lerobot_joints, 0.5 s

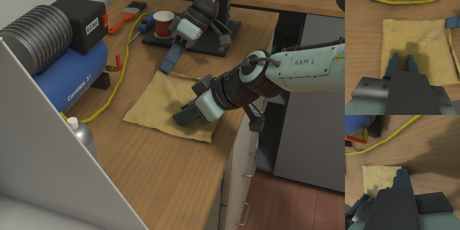R joints 44 37 49 61 -20 53 -4, 537 -350 25, 51 33 -80, -7 -91 -42, 2. L joints -46 42 -9 86 -64 22 59, 474 -175 19, 63 -32 -71, -44 -90 1, 24. Torso joints 237. Camera 404 461 541, 12 -77 -63, -99 -13 -2
{"right_j1.pos": 44.3, "right_j2.pos": 37.4, "right_j3.pos": 49.0, "right_j4.pos": 60.9, "right_j5.pos": -19.9, "right_j6.pos": 53.0, "right_j7.pos": -4.0, "right_grip.pos": 2, "left_j1.pos": -45.6, "left_j2.pos": 41.7, "left_j3.pos": -8.5, "left_j4.pos": 86.1, "left_j5.pos": -63.7, "left_j6.pos": 21.7, "left_j7.pos": 58.7, "left_grip.pos": 25, "t1.pos": 237.1}

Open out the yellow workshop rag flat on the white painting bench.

{"right_j1.pos": 38.8, "right_j2.pos": 34.7, "right_j3.pos": 43.1, "right_j4.pos": 62.7, "right_j5.pos": -27.0, "right_j6.pos": 52.1, "right_j7.pos": 0.5, "right_grip.pos": 36, "left_j1.pos": -45.4, "left_j2.pos": 42.0, "left_j3.pos": -8.4, "left_j4.pos": 85.9, "left_j5.pos": -63.5, "left_j6.pos": 22.0, "left_j7.pos": 58.5, "left_grip.pos": 26, "t1.pos": 237.0}
